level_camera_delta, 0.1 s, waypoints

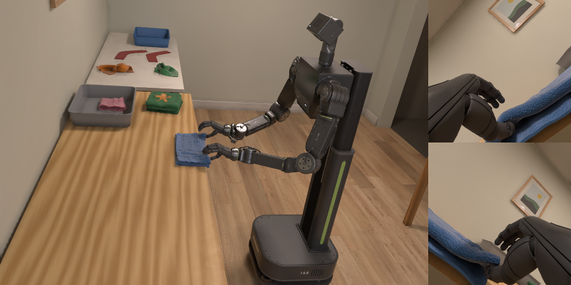R 28 929 1912, -85 52 -10, -51 -86 -6, 35, tips 12 16 104, 18 63 105, 3 63 105, -11 64 102, -24 65 92. L 54 928 1677, -85 52 -10, 51 86 6, 33, tips 12 -17 104, 18 -62 105, 3 -62 105, -11 -63 102, -23 -64 92. Base. Camera 964, 4 46 89, 100 -10 0

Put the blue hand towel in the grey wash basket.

R527501501498500512508t501496500i500504500m500504500r500503500l500504500 L525500500499500512509t500505500i500496500m500496500r500496500l500496500 B500500500
